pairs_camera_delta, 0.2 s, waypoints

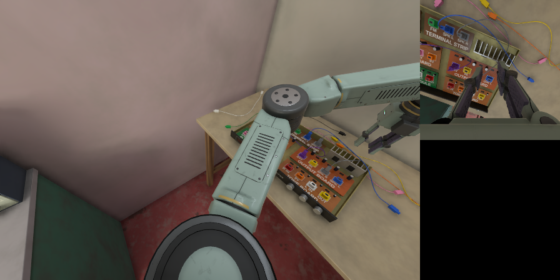R 527 13 510, 0 60 80, 85 42 -31, 30. Base. Camera 546, 0 -67 -75

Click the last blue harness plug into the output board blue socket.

position x=+31 y=+32 z=-30 rotation rx=-8.0 ry=-12.3 rz=-8.5 | base forward=+0 left=+0 turn_left=+0.0
